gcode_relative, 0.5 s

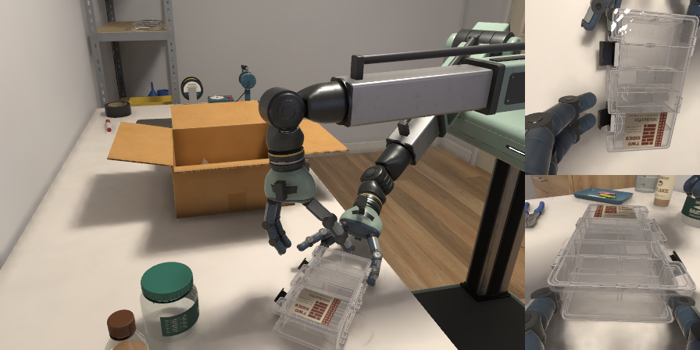R 582 224 28, 59 71 -38, 79 -61 8, 113, tips 0 -56 151, 12 92 137, -12 56 150. L 693 252 116, -10 9 -99, -76 63 14, 103, tips 0 96 132, 12 -24 151, -12 -24 151. Camera 880 847 528, -19 -89 -41, -98 21 0

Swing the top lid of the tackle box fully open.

T1 G91 G1 X0.0 Y0.0 Z0.0 A0.0 B0.0 C0.0 S98.2
T2 G91 G1 X-0.1 Y-0.6 Z-2.0 A0.0 B0.0 C0.0 S86.8
T2 M100 (thumb) 0.0 5.1 -3.7
T2 M100 (index) 0.0 11.6 -4.5
T2 M100 (middle) 0.0 11.6 -4.5
